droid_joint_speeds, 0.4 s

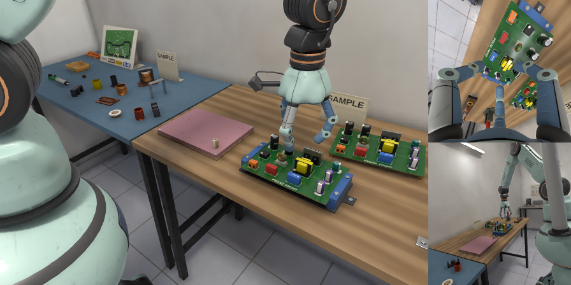R joints 18 26 111 4 35 -33, 426 -142 140, 1 0 -100, 98 20 0, 59, tips 0 -38 147, 31 20 147, -33 20 147. Torso joints 275. Base. Camera -7 -439 467, 49 67 -55, 78 -62 -6

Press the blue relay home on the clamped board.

[-0.05, -0.05, -0.08, -0.02, 0.13, 0.07, 0.49, 0.000, 0.000, 0.000, 0.000, 0.000, 0.000, 0.001, -0.003, 0.000, 0.000, 0.000, 0.000, 0.000]
